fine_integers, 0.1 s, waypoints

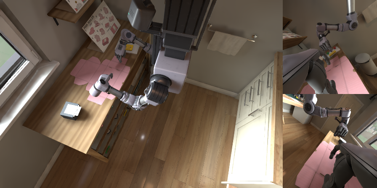R 444 -204 128, 4 14 -99, 14 98 14, 30, tips 15 15 108, 24 77 110, 5 43 75, -11 40 66, -27 38 60. L 458 43 139, 3 -37 -93, -3 93 -38, 30, tips 15 -15 108, 24 -77 109, 5 -44 74, -11 -40 66, -27 -38 60. Base. Camera -18 653 1286, 15 -44 -88, -96 -29 -2
44441,-20415,12817,2182,30964,2154,2983,1548,1541,10824,2366,7710,10977,500,4337,7467,-1129,3997,6623,-2704,3761,5984,45787,4262,13914,-554,30628,-5957,3019,1547,-1539,10824,2369,-7728,10943,500,-4388,7375,-1130,-4008,6618,-2704,-3761,5984,0,0,0

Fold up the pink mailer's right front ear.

44476,-20428,12871,2394,30939,2109,2959,1538,1568,10874,2372,7788,10948,500,4375,7511,-1128,3994,6558,-2699,3733,5837,45832,4286,13891,-562,30615,-5975,3014,1537,-1566,10874,2372,-7788,10948,500,-4389,7385,-1129,-4005,6553,-2699,-3733,5837,-152,-88,-265
